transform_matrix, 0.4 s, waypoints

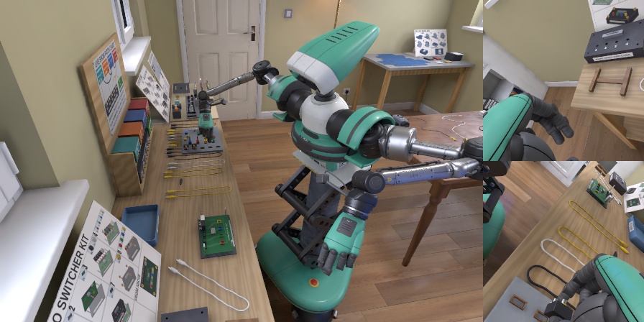R 301 -530 65, 1 -1 -100, 35 94 0, 7, tips 15 31 124, 15 62 125, 7 44 65, -9 41 57, -21 41 52. L 421 430 203, 1 0 -100, -92 -39 -1, 22, tips 15 -28 124, 24 -65 125, 7 -65 125, -10 -40 66, -21 -39 59. Base. Camera 855 728 805, -43 -72 -54, -86 51 1
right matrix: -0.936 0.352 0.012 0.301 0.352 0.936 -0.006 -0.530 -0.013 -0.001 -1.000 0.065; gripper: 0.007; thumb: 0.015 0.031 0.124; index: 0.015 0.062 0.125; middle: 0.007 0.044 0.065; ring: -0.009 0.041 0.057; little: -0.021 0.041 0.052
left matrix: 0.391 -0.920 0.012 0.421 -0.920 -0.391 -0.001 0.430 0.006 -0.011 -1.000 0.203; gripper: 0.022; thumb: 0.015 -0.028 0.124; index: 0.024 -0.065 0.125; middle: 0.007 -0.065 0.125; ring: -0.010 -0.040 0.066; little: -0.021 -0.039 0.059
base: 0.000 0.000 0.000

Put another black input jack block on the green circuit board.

right matrix: -0.926 0.377 0.011 0.308 0.377 0.926 -0.005 -0.521 -0.013 -0.001 -1.000 0.093; gripper: 0.000; thumb: 0.016 0.046 0.119; index: 0.017 0.047 0.120; middle: 0.007 0.045 0.063; ring: -0.010 0.042 0.056
left matrix: 0.391 -0.920 0.012 0.421 -0.920 -0.391 -0.002 0.430 0.006 -0.011 -1.000 0.203
